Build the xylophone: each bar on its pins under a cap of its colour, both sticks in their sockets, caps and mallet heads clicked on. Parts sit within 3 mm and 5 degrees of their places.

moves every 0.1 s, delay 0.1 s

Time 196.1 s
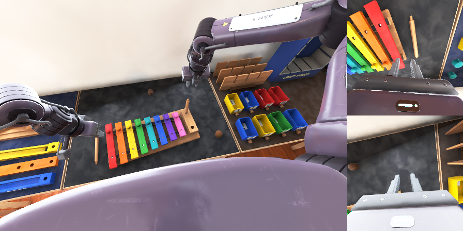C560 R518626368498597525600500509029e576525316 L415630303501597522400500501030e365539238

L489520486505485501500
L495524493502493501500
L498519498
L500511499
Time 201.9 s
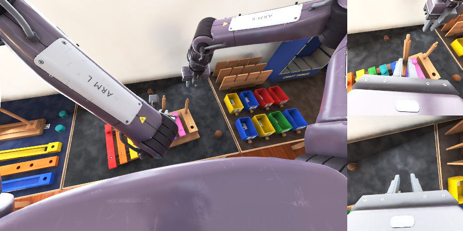C560 R517626367498597525600500509029e576525315 L488615322517563576598500478013e439508293

L518498496506518498500e482491494
L513498497504513498500e494486492
L509497498502509498500
L508498497502507498500
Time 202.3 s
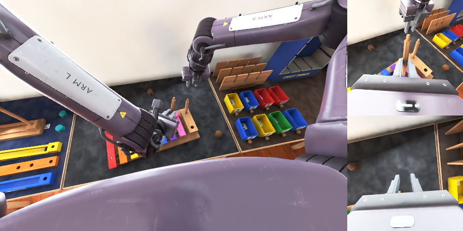C560 R518626368498597525600500509029e576525315 L494615322536556575590500456013e437504290

L507499497502507498500e515489492
L507499497502507499500e501497498
L509498496501508498500e476511507
L511498496501508498500e440535515
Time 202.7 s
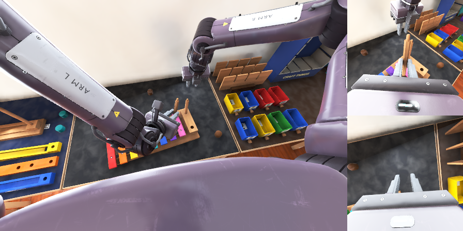C560 R517626368498597525600500509029e575525316 L497615321545553572585500447013e434504290

L506498498503507498500e426550513
L503499499503507498500e450538505
L508499498503510498500e472526501
L519500495504517496500e472533500
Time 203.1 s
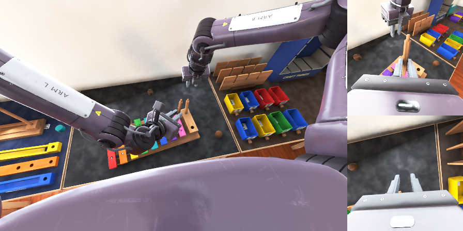C560 R518626367498597525600500509029e576525315 L501614320553550568579499439013e416518293

L524502493506523494500e471539499
L524503492507526493500e475537497
L525505490506528492500e480536496
L523507490504526492500e486535496
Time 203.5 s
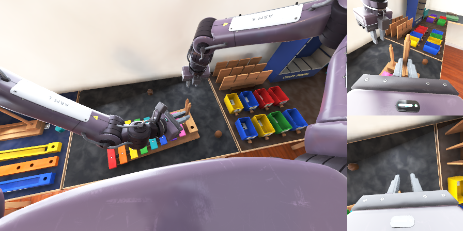C560 R518626368498597525600500509029e576525315 L511615318579539548552500415013e402537293

L515506492502517495500e493523498
L507503495501508498500e497511499
L502500497501503499500e498505499
L500500499
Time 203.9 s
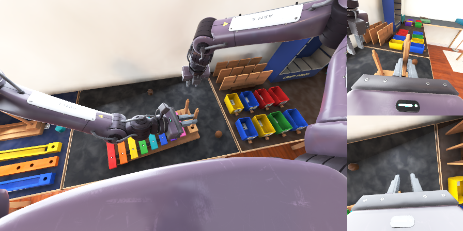C560 R518626367498597525600500509029e576525315 L517617315590532531533500405013e400543292

hold
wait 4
L499500498
hold
hold
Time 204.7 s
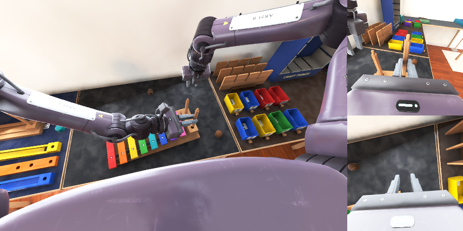C560 R518625367498597525600500509029e576525315 L517617315590532531532500405013e400543292

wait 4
L500502500
L500505500499500500500e497509499
Re498501502 L500508499e495513497
L499510498e496515497
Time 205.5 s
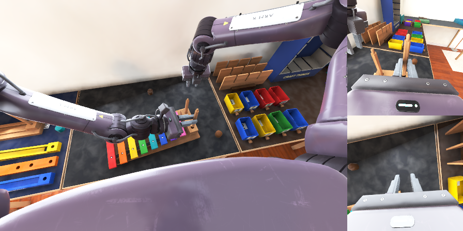C560 R518625367498597525600500509029e576525315 L517618315590532530532500405013e399545291

L499511499e495516496
L499513499e494521494
L500513499e496519495
L500513499e498517496
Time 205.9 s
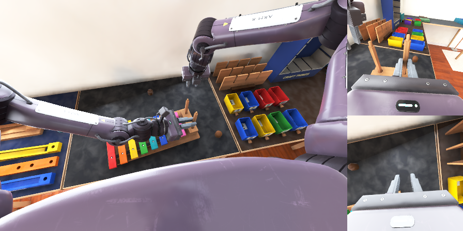C560 R518626367498597525600500509029e576525315 L517625315590532530532499405013e397555289

L500509499e497512496
L499506499e498508497
Le499505498
hold
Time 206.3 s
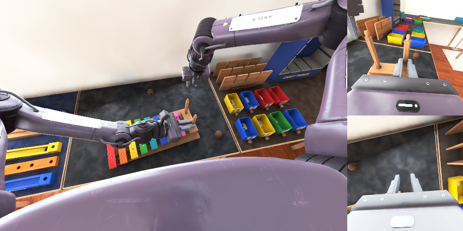C560 R518626367498597525600500509029e576526315 L517629315590532530532499405013e396559288

hold
hold
L500500499500500501513
hold
hold
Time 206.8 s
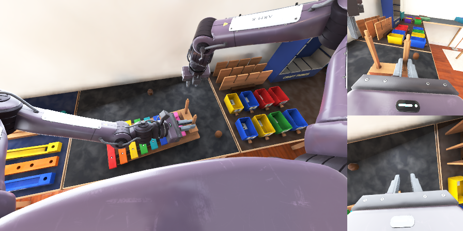C560 R518626368498597525600500509029e576526315 L517629315590532530532500405013e396559288

hold
hold
hold
hold
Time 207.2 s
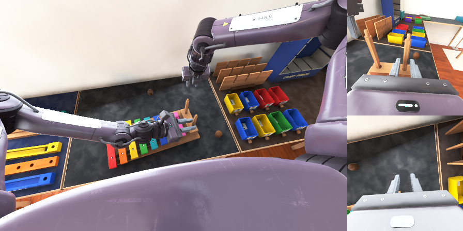C560 R518626367498597525600500509029e576526315 L516629315590533530532500405026e396559288

hold
hold
hold
hold
